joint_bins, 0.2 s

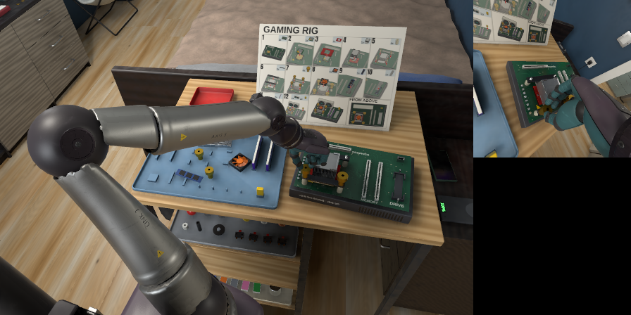R joints -68 28 -93 117 19 33 18, 465 -112 124, -1 1 -100, 68 -74 -2, 12, tips 15 34 124, 23 60 126, 7 60 125, -10 40 66, -22 40 59. Torso joints 560. Base. Camera -109 -193 774, 62 28 -73, 33 -94 -8

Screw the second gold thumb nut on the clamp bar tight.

137 92 137 131 147 119 41 30 128 128 128 128 128 128 128 128 128 128 128 128 128 128 128 128 128 128 128
